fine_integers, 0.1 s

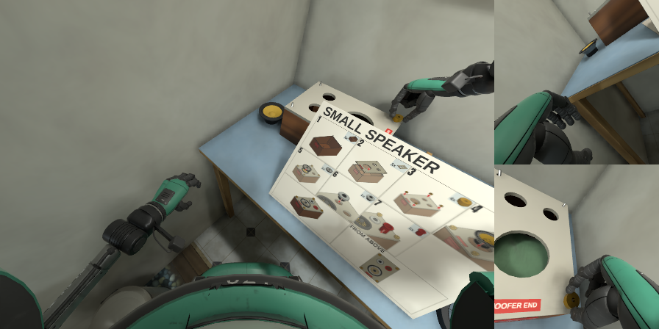R 546 -458 156, -1 -1 -100, 96 28 -1, 6, tips 4 30 125, 26 57 125, 6 44 72, -10 41 65, -21 40 59. L 369 166 -6, 39 -15 -91, -84 35 -41, 46, tips 15 -17 124, 21 -77 125, 4 -77 125, -13 -77 121, -27 -79 109. Base. Head 0 50. Camera 122 -10 528, 56 1 -83, 0 -100 -1
54594,-45803,15646,-18838,-25135,163,571,385,2998,12455,2587,5702,12526,637,4436,7242,-959,4112,6514,-2096,3962,5893,36906,16589,-569,-15899,23693,-5031,4552,1516,-1676,12419,2110,-7735,12491,393,-7719,12545,-1263,-7722,12146,-2734,-7930,10939,0,0,0,-15,8721

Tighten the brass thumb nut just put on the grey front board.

54591,-45779,15640,-18842,-25127,169,0,1591,3846,12202,1965,5118,12176,637,4431,7165,-962,4108,6481,-2071,3966,5900,36898,16571,-589,-15899,23693,-5030,4584,1524,-1660,12419,2120,-7799,12569,445,-7759,12541,-1260,-7727,12143,-2776,-7896,10898,-16,-13,-2,-17,8717
